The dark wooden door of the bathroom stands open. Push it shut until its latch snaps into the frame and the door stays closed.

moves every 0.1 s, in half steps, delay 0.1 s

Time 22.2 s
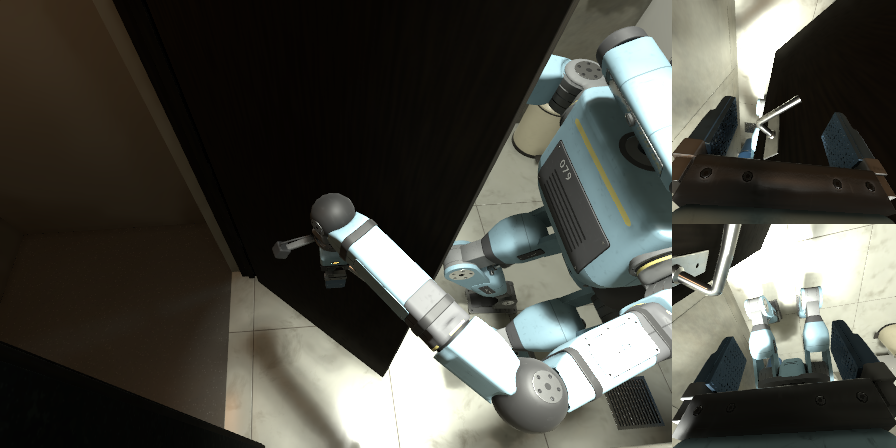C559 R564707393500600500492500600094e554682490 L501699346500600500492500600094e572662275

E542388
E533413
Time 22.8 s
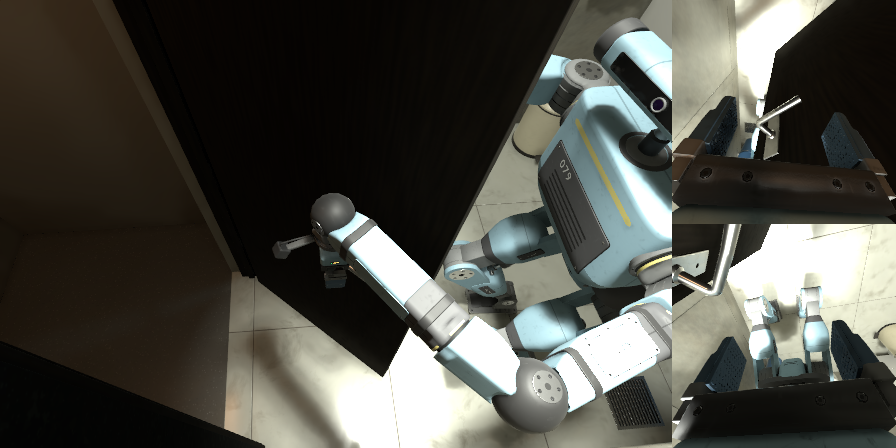C559 R564707393500600500492500600094e554682490 L501699346500600500492500600094e572662275

hold
hold
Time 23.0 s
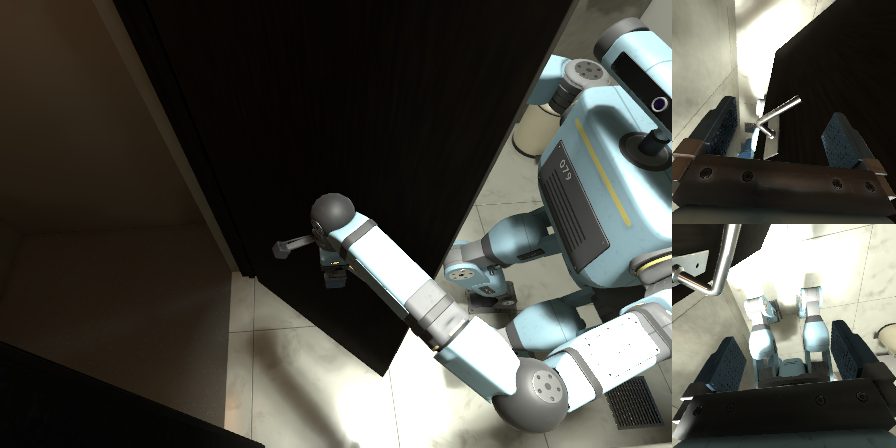C559 R564707393500600500492500600094e554682490 L501699346500600500492500600094e572662275

hold
L495486496
L488468492499498502500
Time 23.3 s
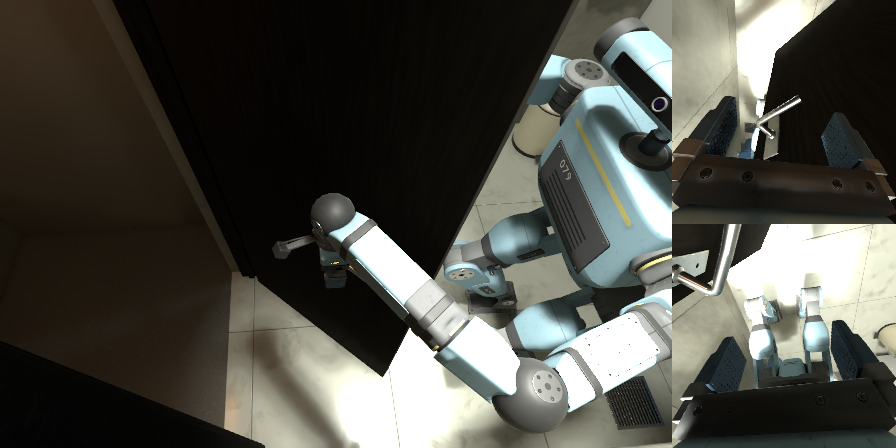C559 R564707393500600500492500600094e554682490 L500697345500600500492500600094e572662276

L481446486500494506500
L476430482499492510500
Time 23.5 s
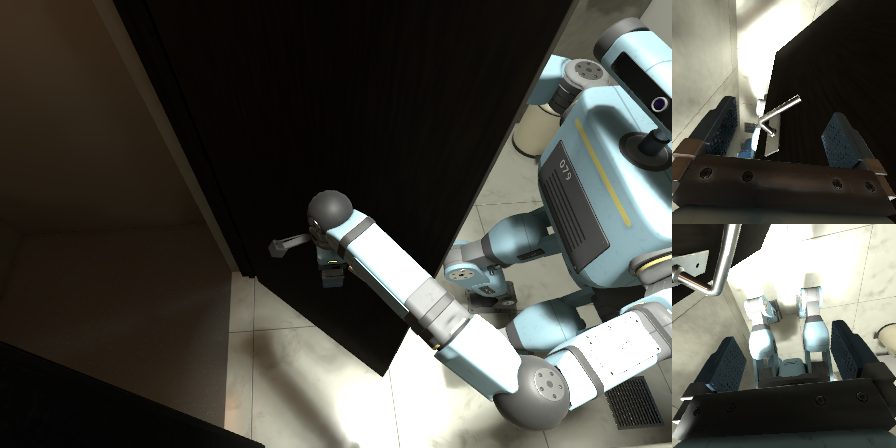C559 R564707393500600500492500600094e554682490 L498692344498600500490500600094e572659276

L472416477498490514500
L469408472499488516500
